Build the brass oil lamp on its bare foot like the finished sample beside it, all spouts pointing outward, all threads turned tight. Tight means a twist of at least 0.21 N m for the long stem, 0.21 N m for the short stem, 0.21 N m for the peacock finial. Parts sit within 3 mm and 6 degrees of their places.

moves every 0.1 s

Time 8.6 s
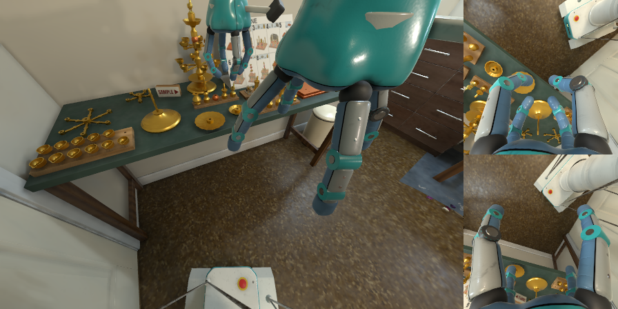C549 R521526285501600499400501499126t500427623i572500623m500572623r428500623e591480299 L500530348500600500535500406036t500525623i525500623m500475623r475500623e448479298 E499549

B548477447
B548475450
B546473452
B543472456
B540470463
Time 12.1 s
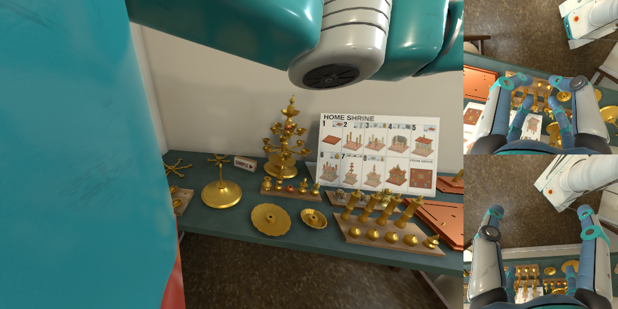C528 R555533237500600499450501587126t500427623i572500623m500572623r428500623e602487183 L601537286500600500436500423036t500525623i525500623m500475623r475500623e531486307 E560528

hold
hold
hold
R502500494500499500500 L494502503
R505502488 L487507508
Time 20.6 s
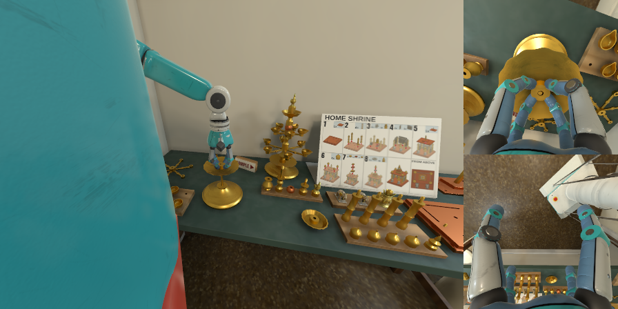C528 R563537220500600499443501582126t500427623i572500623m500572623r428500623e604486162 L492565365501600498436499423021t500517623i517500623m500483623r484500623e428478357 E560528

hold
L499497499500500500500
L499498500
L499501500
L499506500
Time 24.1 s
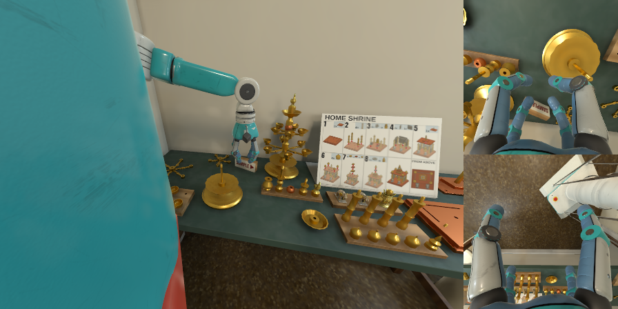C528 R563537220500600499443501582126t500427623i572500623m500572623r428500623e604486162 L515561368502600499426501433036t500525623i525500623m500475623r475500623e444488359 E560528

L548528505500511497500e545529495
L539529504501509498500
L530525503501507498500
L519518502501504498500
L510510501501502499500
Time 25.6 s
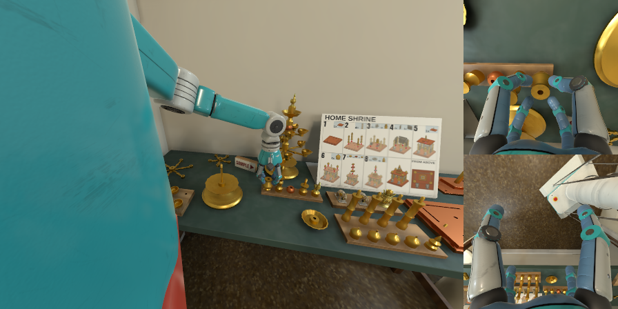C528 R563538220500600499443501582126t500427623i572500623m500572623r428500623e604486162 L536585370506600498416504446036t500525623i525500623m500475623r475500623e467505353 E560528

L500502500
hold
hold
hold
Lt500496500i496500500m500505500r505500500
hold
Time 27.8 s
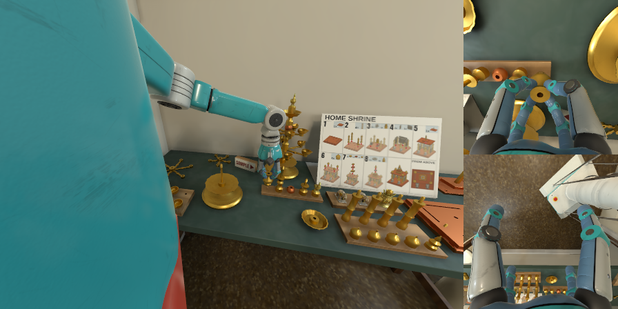C528 R563538220500600499443501582126t500427623i572500623m500572623r428500623e604486162 L535577369506600499416504445016t500515622i516500622m500486622r486500622e463502355 E560528

L469457496t500488493i482500490m500517490r517500490
L463457495t500488494m500517491
L459459495
L456461495
L454466495e458457499
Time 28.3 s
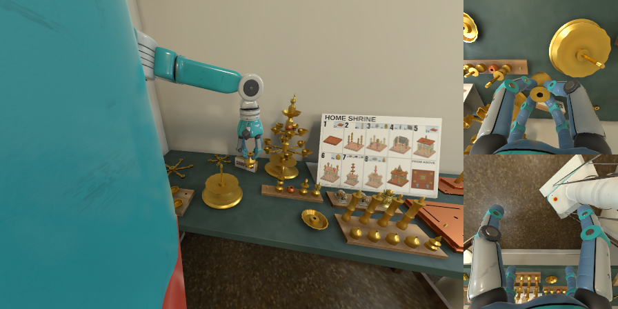C528 R563538220500600499443501582126t500427623i572500623m500572623r428500623e604486162 L514555367506600499416505446016t500515622i517500622m500486622r487500622e441484359 E560528

L453472494e462453495
Re500500500 L457481494e468456492
L464491496
L474500497
L486503499
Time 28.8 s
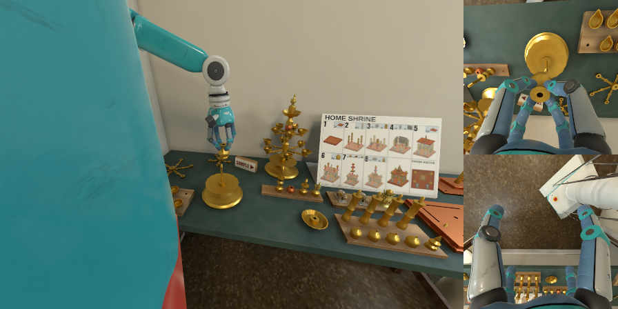C528 R563537220500600499443501582126t500427623i572500623m500572623r428500623e604486162 L494548365506600499416505445016t500515622i517500622m500486622r487500622e425463356 E560528

L495503500
L498501500
L499499499
hold
hold
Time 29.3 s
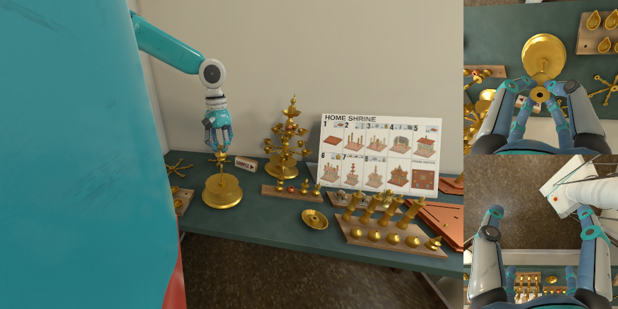C528 R563537220500600499443501582126t500427623i572500623m500572623r428500623e604486162 L492550365506600498416504445016t500515622i517500622m500486622r487500622e425463355 E560528

L500501500
L500504500500500501500
L499507500501500501500
L499508500501500501500
L499508500
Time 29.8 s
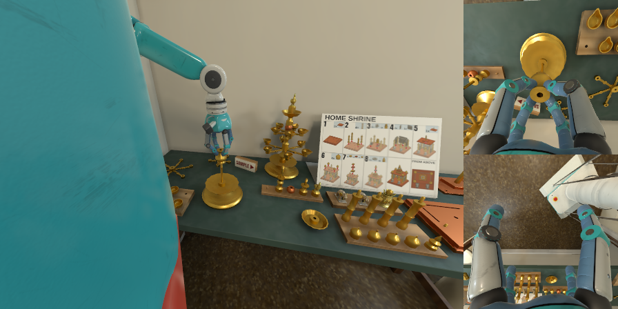C528 R563537220500600499443501582126t500427623i572500623m500572623r428500623e604486162 L492553365505600499416503445016t500515622i517500622m500486622r487500622e425466356 E560528

L500507500m501517490r516500491
L500507499
L499507499
L499505500
L499503500
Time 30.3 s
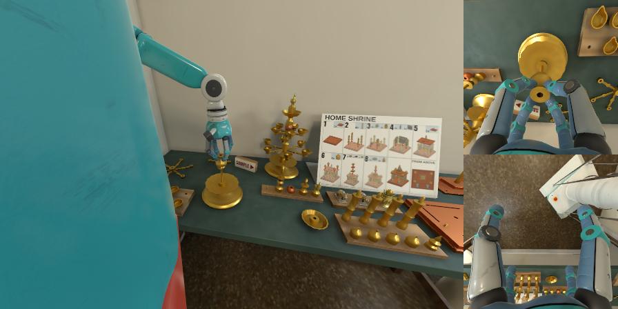C528 R563537220500600499443501582126t500427623i572500623m500572623r428500623e604486162 L492558365505600499416503445015t500515622i517500622m500486622r487500622e426470356 E560528

Lt500488493m501517490
Lm501517491
L500499499
L500498499
L499498499m501517490
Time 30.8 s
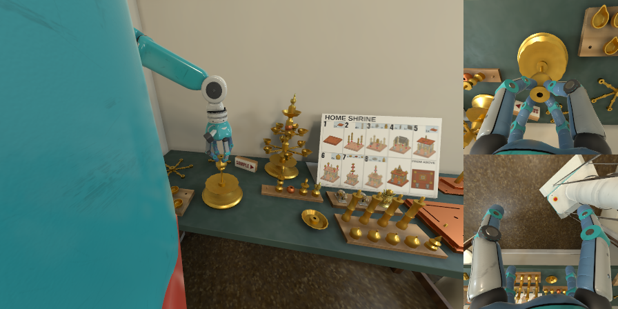C528 R563537220500600499443501582126t500427623i572500623m500572623r428500623e604486162 L492559365505600499416503445015t500515622i517500622m500486622r487500622e426471356 E560528

L499501499m501517491r516500492
L499506499m501517490
L499513499m501517490
L500518499m501517490
L500520499500500501500m501517490
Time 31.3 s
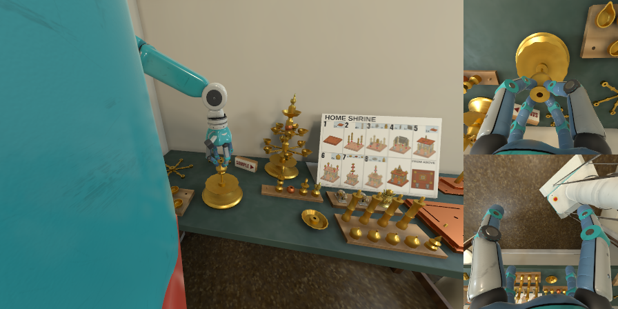C528 R563537220500600499443501582126t500427623i572500623m500572623r428500623e604486162 L492564365504600499416503445015t500515622i517500622m500486622r487500622e427475356 E560528

L500520499m502517490
L499516499m502517490
L499512499m502517491r515500492
L499507499m502517490
L499503499m502517490
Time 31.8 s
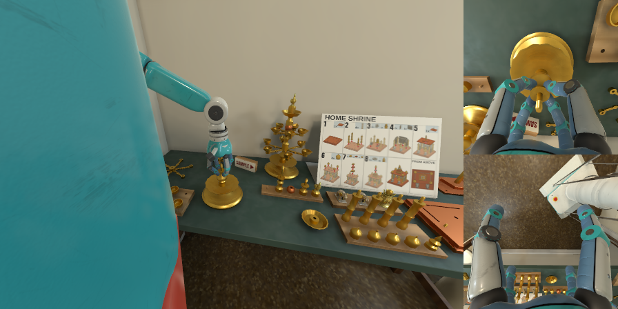C528 R563537220500600499443501582126t500427623i572500623m500572623r428500623e604486162 L492573365504600500416503445015t500515622i517500622m500486622r487500622e428482356 E560528

Lm502517490
Lm502517490
Lm502517490
Lm502517490
L499499500t500491495i486500493m502513493r512500494
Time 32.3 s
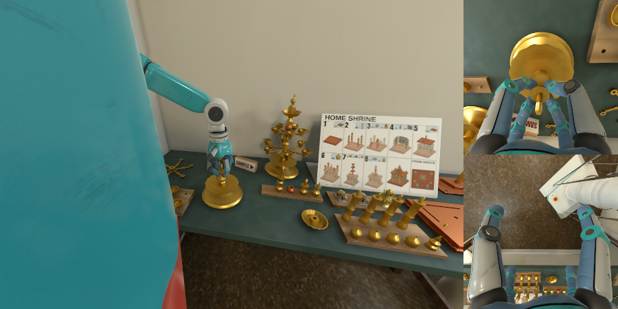C528 R563537220500600499443501582126t500427623i572500623m500572623r428500623e604486162 L492574365504600500416503445015t500515622i517500622m500486622r487500622e428483356 E560528

Lt500497498i495500498m501505498r504500498
Lt500501500i501500500m500499500r499500500
Lt500502500i502500500m500498500r498500500
Lt500503500i503500500m500497500r496500500
Lt500504500i504500500m500496500r495500500
L500499499t500507500i507500500m500491500r491500500
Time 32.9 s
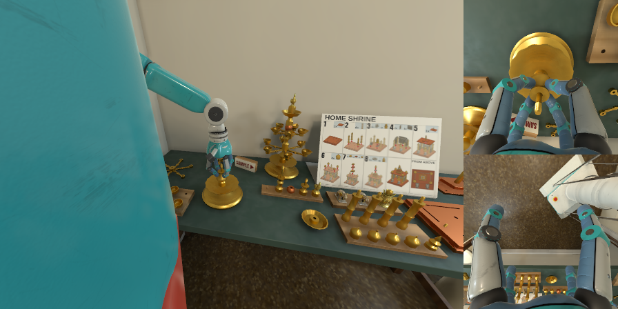C528 R563537220500600499443501582126t500427623i572500623m500572623r428500623e604486162 L492574365504600499416503445022t500519622i520500623m500483623r483500622e428483356 E560528

Li505500500
Lt500504501r494500501
Lt500502501
hold
L500496500r499500500
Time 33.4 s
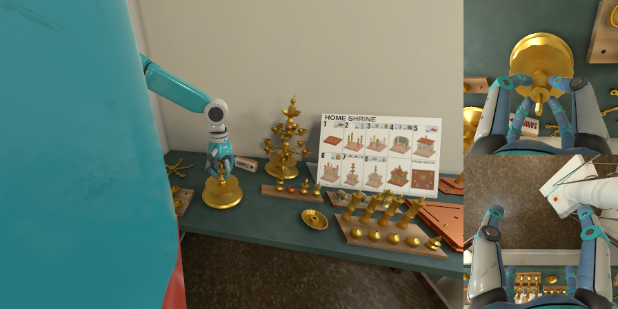C528 R563537220500600499443501582126t500427623i572500623m500572623r428500623e604486162 L492574365504600499416503445037t500525623i525500623m500475623r476500623e428483356 E560528

L499492500
L499484500
L499477500
L499470500
L496466501
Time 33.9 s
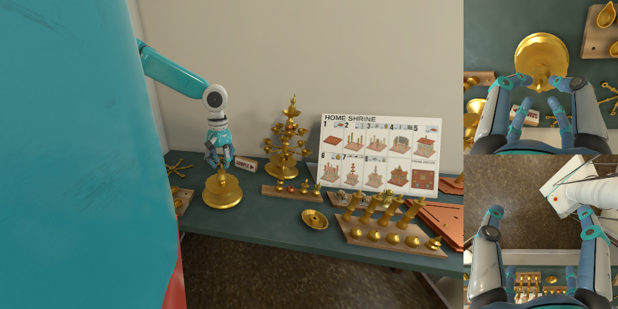C528 R563537220500600499443501582126t500427623i572500623m500572623r428500623e604486162 L492562365504600500416503445037t500525623i525500623m500475623r475500623e427476356 E560528

L482475504
L466489509
L457502514
L453510518500499501500
L452516522
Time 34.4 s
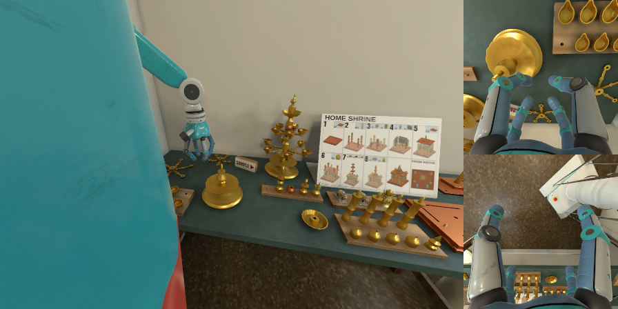C528 R563537220500600499443501582126t500427623i572500623m500572623r428500623e604486162 L471561372503600499417502445037t500525623i525500623m500475623r475500623e421459353 E560528

L453519524
L455521526500500501500
L456522528
L458523530
L460523532
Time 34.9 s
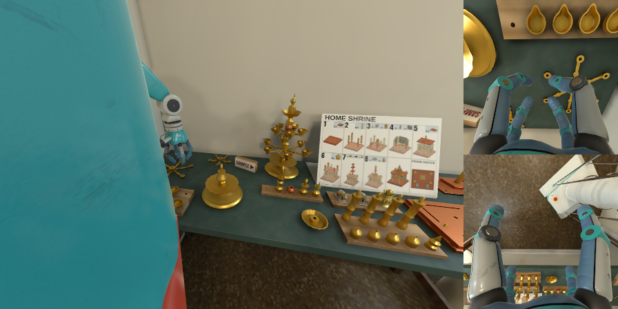C528 R563537220500600499443501582126t500427623i572500623m500572623r428500623e604486162 L447574388502600499417501444037t500525623i525500623m500475623r475500623e417463352 E560528

L463523533500500501500
L465522534
L471520532501501501500
L477516527
L485510519501500501500
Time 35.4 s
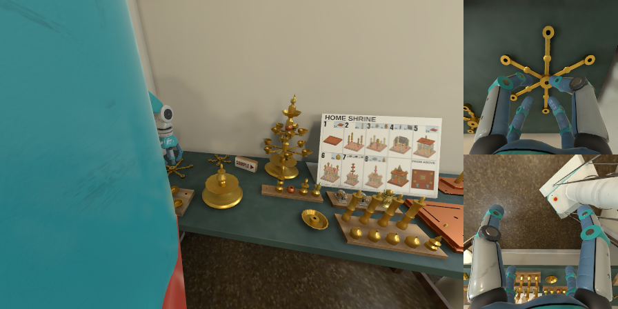C528 R563537220500600499443501582126t500427623i572500623m500572623r428500623e605486162 L432586404501600499417501445037t500525623i525500623m500475623r475500623e417483351 E560528

L491505511
L496501505
hold
hold
L499504500
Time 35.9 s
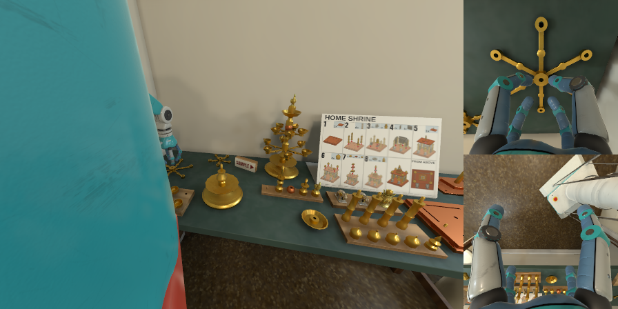C528 R563537220500600499443501582126t500427623i572500623m500572623r428500623e604486162 L431587406501600500417500445037t500525623i525500623m500475623r475500623e419487351 E560528

L499510500
L500516499
L499518499
L499514500
L499508500
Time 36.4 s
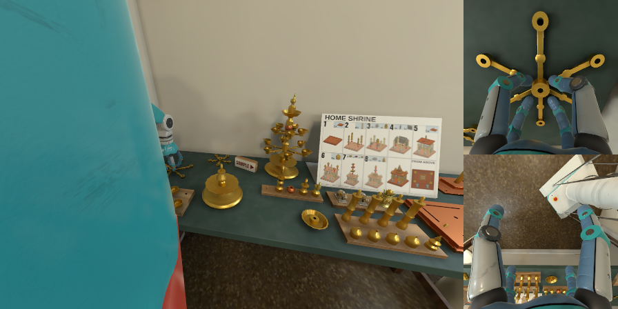C528 R563537220500600499443501582126t500427623i572500623m500572623r428500623e604486162 L430595406501600499417500445037t500525623i525500623m500475623r475500623e422496350 E560528

L500503500
hold
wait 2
Lt500495500i496500500m500504500r505500500
hold
Lt500495500i496500500
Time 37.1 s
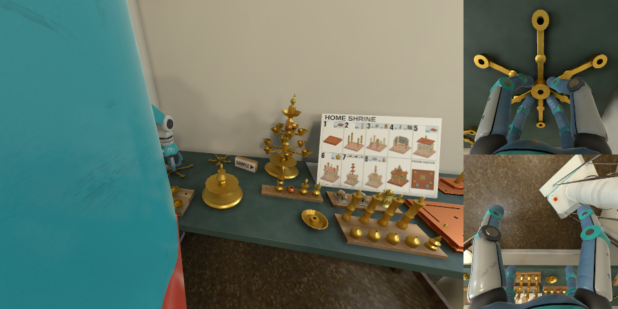C528 R563537220500600499443501582126t500427623i572500623m500572623r428500623e604486162 L430596406501600500417500445030t500521623i522500623m500477623r479500623e423497350 E560528

Lt500495500i496500500m500504500r505500500
Lt500495500i496500500m500504500r505500500
Lt500500499i496500500m500504500r505500500
Lt500498499i499500500m500500501r501500499
Lt500492496i491500496m500509496r510500495
Lt500485494i482500491m500517491r519500490
Lt500481491i476500486m500524486r525500486
L500496500t500483491m500523487
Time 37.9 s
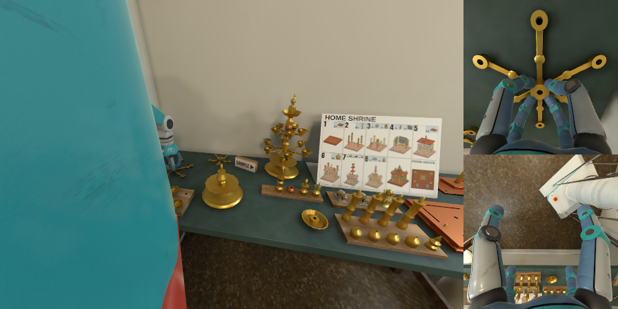C528 R563537220500600499443501582126t500427623i572500623m500572623r428500623e605486162 L430596406501600500417500445022t500516623i519500623m500481623r484500623e423497350 E560528

L500492500r522500487
L503483498i476500486
L509473494m500523486e489466505
L517462489500499500500
L524456483500497500500
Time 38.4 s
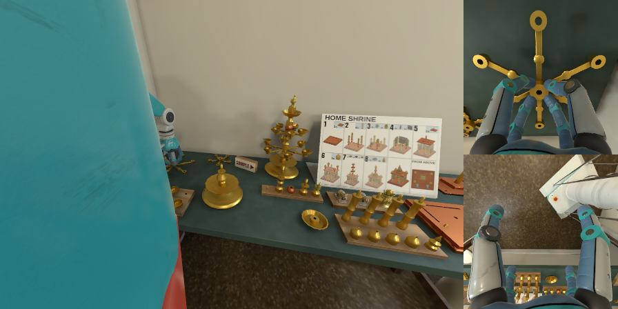C528 R563537220500600499443501582126t500427623i572500623m500572623r428500623e605486162 L435586404501600500417500444021t500516623i519500623m500481623r484500622e419484351 E560528

L529455479500497500500
L532456477499497499500
L534459476499497499500
L537462475499497500500
L540466474500497500500
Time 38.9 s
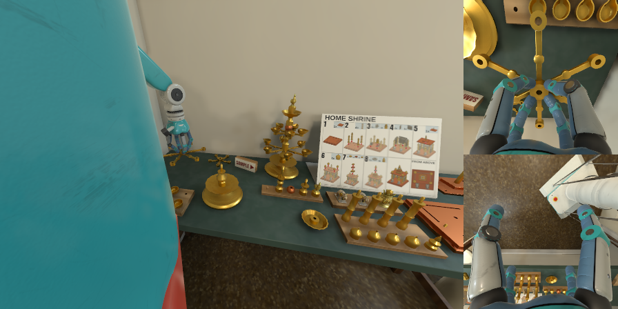C528 R563538220500600499443501582126t500427623i572500623m500572623r428500623e604486162 L452563391500600499421500439021t500516623i519500623m500481622r484500622e419459352 E560528

L541470473500497500500
L542475471499497500500t500485492i476499486m501524487r521499488
L544481470499497499500i476499486m501524487r521499488
L545488470500497499500i476499486m501524487r521499488
L543495470500497500500i476499486m502524486r521499488
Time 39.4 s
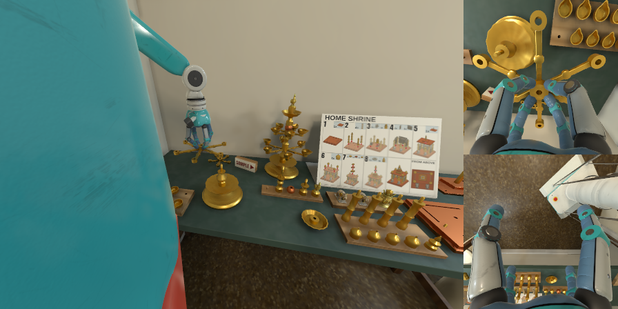C528 R563538220500600499443501582126t500427623i572500623m500572623r428500623e604486162 L476552376500600499424500435021t500516623i519500623m500481623r484500622e422456353 E560528

L539501473i476499486m502524486r521499488
L532506478500498499500i476499486m502524486r521499488
L523507484i476499486m502524486r521499488
L514505490i475499486m502524486r521499488
L507502495i475499486m502524486r520499488
